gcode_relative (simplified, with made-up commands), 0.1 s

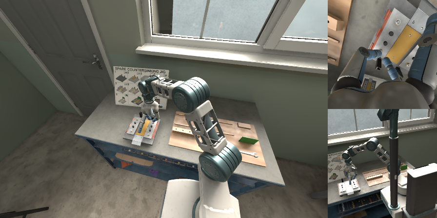R 475 377 83, -5 -3 -100, 29 96 -4, 12, tips 0 -16 158, 124 0 138, 0 15 158, -124 0 138. Base. Camera 16 181 728, 65 16 -74, 24 -97 0

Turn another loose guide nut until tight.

G91 G1 X0.5 Y14.9 Z2.5 A0.0 B0.2 C7.4 S11.7
